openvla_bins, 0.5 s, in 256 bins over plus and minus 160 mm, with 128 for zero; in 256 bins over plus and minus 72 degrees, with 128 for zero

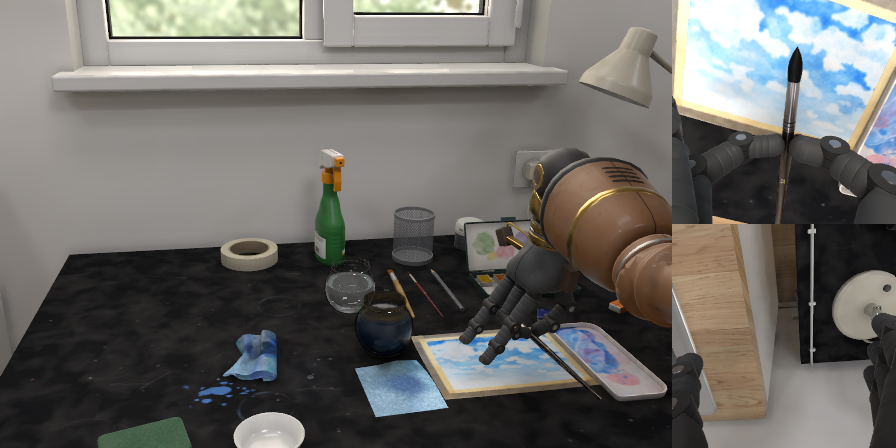R 951 -216 1242, -1 94 34, -99 5 -16, 126, tips 0 -75 145, 23 74 147, 0 74 147, -23 74 147. L 267 155 896, -7 91 41, 93 -9 36, 3, tips 0 13 129, 23 -87 141, 0 -7 131, -23 -85 143. Camera 512, 1 -94 -34

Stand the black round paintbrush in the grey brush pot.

127 128 128 128 128 128 255 128 128 128 128 128 128 128 128 128 128 128 128 122 67 184 157 146 137 1 128 128 128 128 128 128 128 128 128 128 128 128
